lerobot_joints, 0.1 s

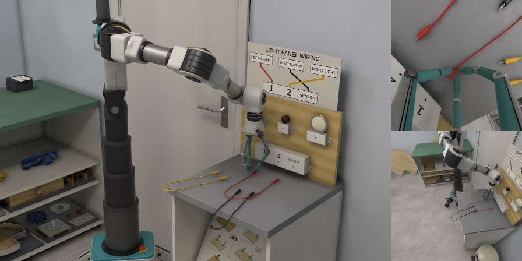R joints 89 48 -121 104 81 -60 -97, 545 -269 32, 0 -1 -100, -91 42 0, 22, tips 0 -18 199, 15 9 199, -15 9 199. Torso joints 500. Base. Camera 101 -2185 927, 10 93 -35, 99 -11 0
{"j1.pos": 89.3, "j2.pos": 47.9, "j3.pos": -121.1, "j4.pos": 103.6, "j5.pos": 80.6, "j6.pos": -59.9, "j7.pos": -96.6, "grip.pos": 13, "thumb_x.pos": 0.0, "thumb_y.pos": -17.7, "thumb_z.pos": 199.4, "index_x.pos": 14.9, "index_y.pos": 8.9, "index_z.pos": 199.2, "middle_x.pos": -15.1, "middle_y.pos": 8.9, "middle_z.pos": 199.0, "t1.pos": 500.1, "forward.pos": 0.0, "left.pos": 0.0, "turn_left.pos": 0.0}

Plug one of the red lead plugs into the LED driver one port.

{"j1.pos": 87.6, "j2.pos": 46.8, "j3.pos": -121.3, "j4.pos": 102.0, "j5.pos": 79.7, "j6.pos": -58.5, "j7.pos": -99.0, "grip.pos": 13, "thumb_x.pos": 0.0, "thumb_y.pos": -17.9, "thumb_z.pos": 199.5, "index_x.pos": 15.2, "index_y.pos": 9.2, "index_z.pos": 199.3, "middle_x.pos": -15.4, "middle_y.pos": 9.1, "middle_z.pos": 199.1, "t1.pos": 500.0, "forward.pos": 0.1, "left.pos": -0.1, "turn_left.pos": 0.0}
